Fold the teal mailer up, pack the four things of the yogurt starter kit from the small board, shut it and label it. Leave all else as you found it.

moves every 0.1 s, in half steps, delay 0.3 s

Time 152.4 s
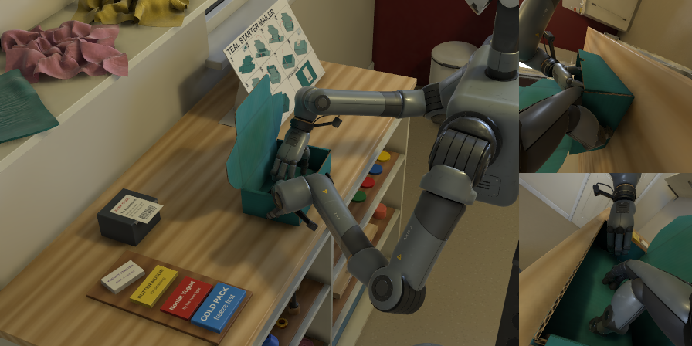C537 R511810657500600500445500416067t518505623i527588625m506588624r484589621e609768684 L492806620445580524463503407003t516462622i524443623m506442624r486441620e557773514

L490524497t503476490i499510496m500506497r500502500
L492536498t502480492i499508497m500505498
L491546495t503482493r500501500
L491550495t503484495i499507498m500504499r500502500
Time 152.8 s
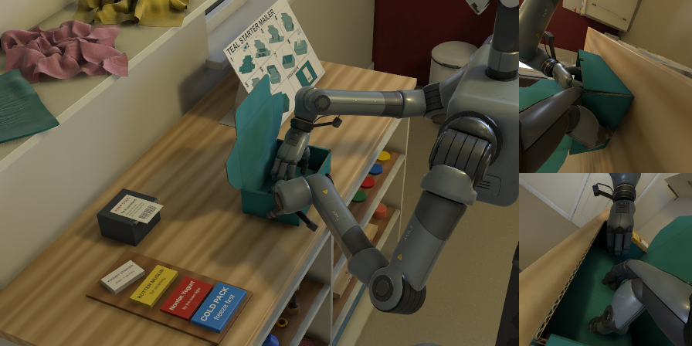C537 R511810657499600500445500416067t517505623i527588625m506588624r484589621e609767684 L492806620445580525463503407004t516463622i524443623m506442624r486441620e557773514

R498534506 L491552495t503485495i500506498
R496536505 Lt503486496i500505499m500503499
Lt503487496
L489546494i500504498r500502499
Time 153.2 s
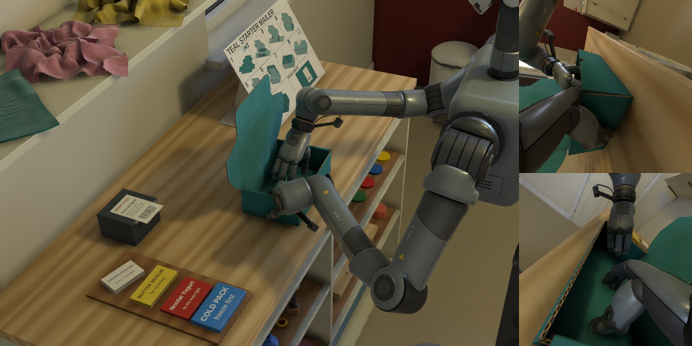C537 R512810657499600501445500416066t516505623i527588625m506588624r484589621e609767684 L493807620445580525464504407005t515464623i524443624m506442624r486441621e557773514

hold
hold
Lt503488496i500504499m500502499
Lr500501500
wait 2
L491540495t502492498i500502499m500501499
L492536498504508506500t501498500i500501500m500501500r500501500
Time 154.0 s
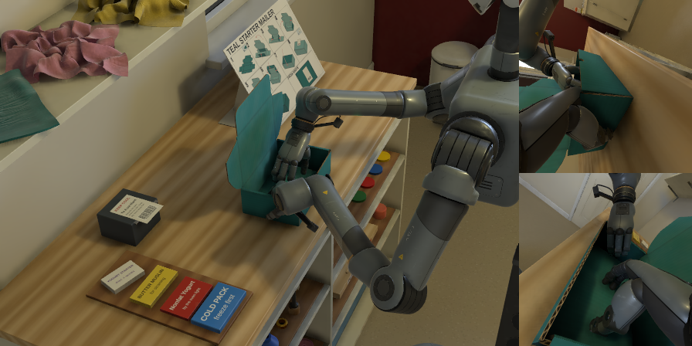C537 R512810657499600501445500416067t516505623i527588625m506588624r484589621e609768684 L493807620446580525463504407005t515465623i524444623m506442624r486442621e557773514

L492530498t500501500i500499500m500499500r500499500
L492524498r500499500
L490516497t500500499i500499500m500498500r500498500
R500530506 L490506497t500499500m500499500r500499500
R500502506 L490486499t500503500i500496500m500496500r500496500
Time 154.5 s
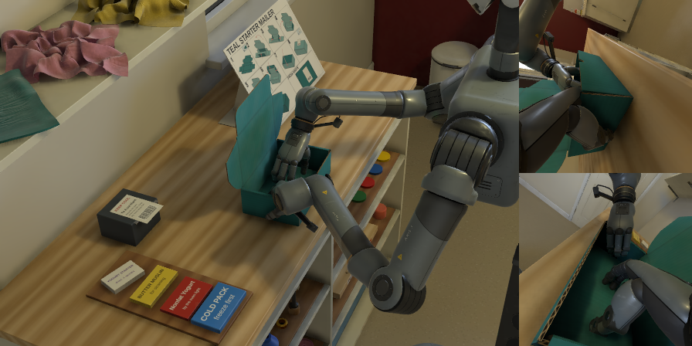C537 R511810657499600500446500416067t517504623i527588625m506588624r484589621e609768684 L493806620446580526462504408009t514467623i524443624m506441624r486441621e556773514

R500466506 L490466499t501511500i501488500m500489500r499490500
R501426503 L494446500504502501500t502512500i501485500m500488500r499490500
R510406503497502503500t500502500i500499500m500499500r500498500 L503436499503498497500t502502501i500496501m500498501r500498500
R533414521499510502500t500505500i500497500 L511434493502488488500t501502501i500497501m500497501r500496500
